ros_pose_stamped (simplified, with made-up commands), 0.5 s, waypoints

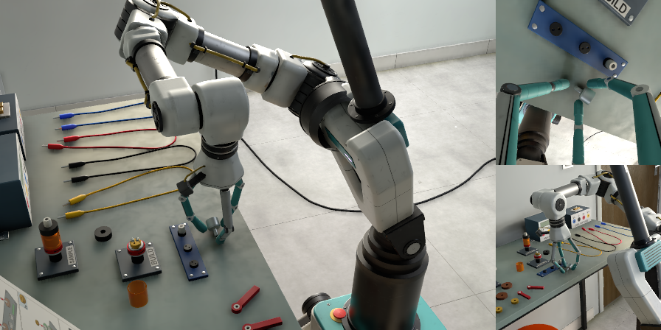R 437 45 15, 1 -16 -99, 2 -99 16, 32, tips 0 -23 199, 19 11 199, -19 11 199. Camera 668 879 766, -27 -77 -57, -94 33 0
pose: {position: {x: 0.4366, y: 0.0449, z: 0.0151}, orientation: {x: 0.996, y: 0.012, z: 0.003, w: 0.083}}
gripper: {position: 0.0321}
thumb: {thumb_x: 0.0000, thumb_y: -0.0227, thumb_z: 0.1992}
index: {index_x: 0.0191, index_y: 0.0110, index_z: 0.1995}
middle: {middle_x: -0.0195, middle_y: 0.0114, middle_z: 0.1991}

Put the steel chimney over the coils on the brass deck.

pose: {position: {x: 0.4366, y: 0.0442, z: 0.0137}, orientation: {x: 0.996, y: 0.007, z: 0.003, w: 0.086}}
gripper: {position: 0.0083}
thumb: {thumb_x: 0.0000, thumb_y: -0.0167, thumb_z: 0.1983}
index: {index_x: 0.0114, index_y: 0.0064, index_z: 0.1976}
middle: {middle_x: -0.0133, middle_y: 0.0078, middle_z: 0.1982}
